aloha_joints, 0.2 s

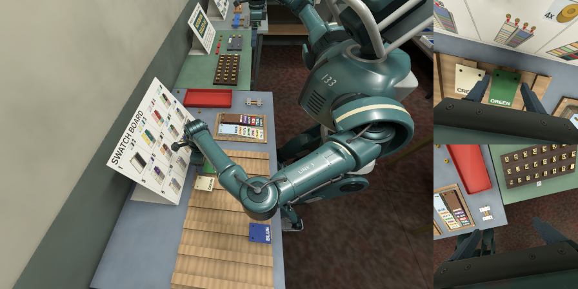R joints 124 80 -92 114 -70 116 -141, 333 -377 1088, 0 0 -100, -1 -100 0, 110. L joints 78 36 -87 87 -99 86 51, 507 172 832, 0 0 -100, -1 -100 0, 66. Torso joints 343. Base. Camera 361 584 1515, 12 -60 -79, -99 -13 -5
[1.363, 0.624, -1.513, 1.527, -1.734, 1.505, 0.891, 0.60, 2.170, 1.389, -1.612, 1.994, -1.229, 2.020, -2.455, 1.00, 0.343, 0.000, 0.000, 0.000]

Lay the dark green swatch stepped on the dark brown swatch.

[1.352, 0.619, -1.518, 1.515, -1.743, 1.493, 0.894, 0.60, 2.170, 1.390, -1.612, 1.994, -1.229, 2.020, -2.455, 1.00, 0.343, 0.000, 0.000, 0.000]
